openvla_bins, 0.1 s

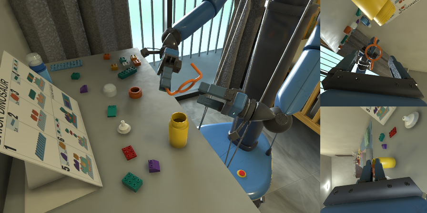R 15 -67 667, -12 85 -50, -26 46 85, 12. L 132 -40 643, -90 -35 25, -13 -32 -94, 91. Base. Camera 533, -2 -77 -64

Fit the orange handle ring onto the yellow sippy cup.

128 128 128 128 128 128 17 128 128 128 128 128 128 247 128 128 128
